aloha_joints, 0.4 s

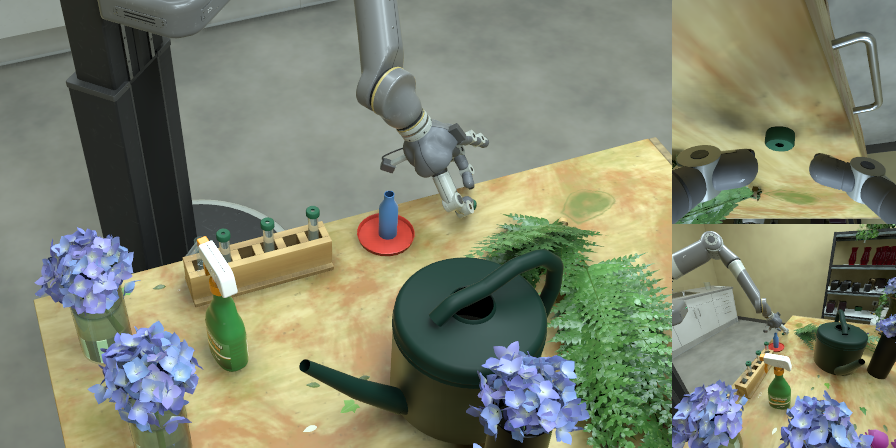R joints -10 58 -34 101 98 46 139, 737 -109 24, 56 15 -81, -30 95 -3, 35, tips 0 -30 158, 30 122 159, 0 28 161, -30 124 157. Torso joints 902. Camera 1114 -1486 1378, -30 64 -71, 91 42 0
[-0.178, 1.010, -0.591, 1.767, 1.710, 0.801, 2.419, 0.23, 0.000, -0.030, 0.158, 0.030, 0.122, 0.159, 0.000, 0.028, 0.161, -0.030, 0.124, 0.157, 0.902]

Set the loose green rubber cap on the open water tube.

[-0.281, 1.105, -0.764, 1.553, 1.147, 0.922, 2.962, 0.22, 0.000, -0.030, 0.158, 0.030, 0.125, 0.156, 0.000, 0.028, 0.160, -0.030, 0.124, 0.157, 0.903]
